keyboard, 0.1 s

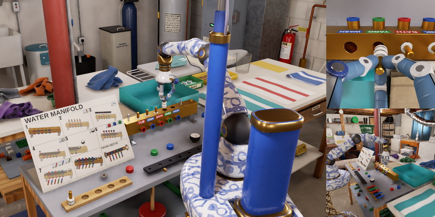R 17 679 1620, 0 100 -1, -99 0 -14, 6, tips 0 -12 146, 9 5 146, -10 6 146. Base. Camera 856, 1 41 91, 100 -2 0

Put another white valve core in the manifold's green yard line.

> x6 index 2 0 1 middle -1 -1 0
